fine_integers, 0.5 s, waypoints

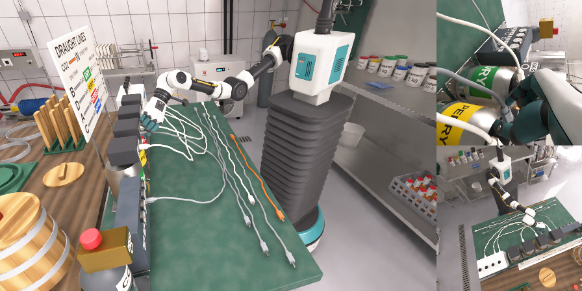R 768 -199 1008, 62 -24 -75, 35 94 0, 16, tips 19 25 124, 16 67 125, 7 44 65, -10 42 58, -22 40 53. Base. Camera 986 563 1444, -50 -66 -56, -80 60 -1
76837,-19857,100777,4352,23793,-1681,1585,1852,2457,12439,1555,6724,12547,681,4360,6523,-995,4186,5818,-2173,4024,5339,0,0,0

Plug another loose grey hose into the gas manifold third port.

75791,-19407,102351,4348,23796,-1679,1458,1575,2506,12438,1480,6769,12541,583,4356,7332,-990,4098,6326,-2155,3973,5714,-26,8,1
